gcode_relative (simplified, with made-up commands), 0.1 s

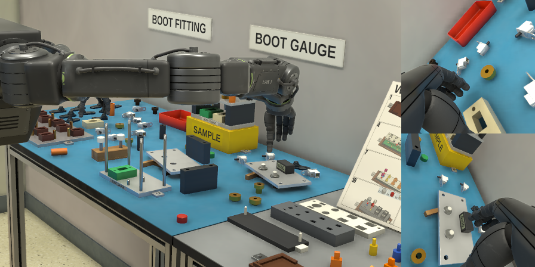R 632 -250 124, 0 1 -100, 72 69 1, 81, tips 13 -10 103, 18 89 104, 3 90 105, -11 90 102, -24 88 86. L 518 470 47, 1 0 -100, -100 3 -1, 74, tips 13 4 104, 18 -83 105, 3 -82 105, -10 -83 102, -24 -83 88. Base. Camera -338 -1383 549, 54 80 -27, 83 -55 4

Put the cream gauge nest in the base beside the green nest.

T2 G91 G1 X-0.3 Y-0.5 Z-0.1
